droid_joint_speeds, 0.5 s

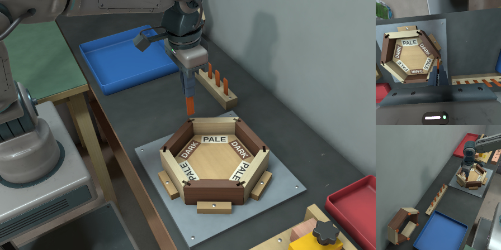R joints -88 -35 -89 115 -37 69 17, 425 -160 152, 0 0 -100, 6 100 0, 4. Torso joints 398. Camera 117 -742 654, 34 65 -68, 86 -51 -7

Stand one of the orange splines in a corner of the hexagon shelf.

[-0.02, -0.01, -0.04, 0.03, -0.02, -0.04, 0.01, 1.00, 0.000]
